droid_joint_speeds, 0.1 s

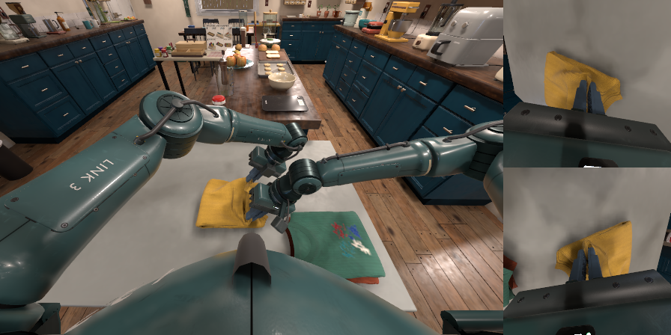R joints 87 36 -111 121 77 -40 86, 345 0 854, 1 54 -84, -2 84 54, 6. L joints 93 -16 -123 55 -80 95 67, 482 3 857, 1 55 -84, 0 -84 -55, 5. Torso joints 371. Base. Head 0 46. Camera 110 0 1300, 69 0 -72, 0 -100 0

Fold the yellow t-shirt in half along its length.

[-0.13, 0.09, -0.07, -0.04, -0.08, 0.16, -0.14, 0.93, -0.33, -0.14, 0.21, -0.39, -0.39, 0.22, -0.10, 1.00, 0.006, 0.000, 0.000, 0.00, 0.00, 0.00]
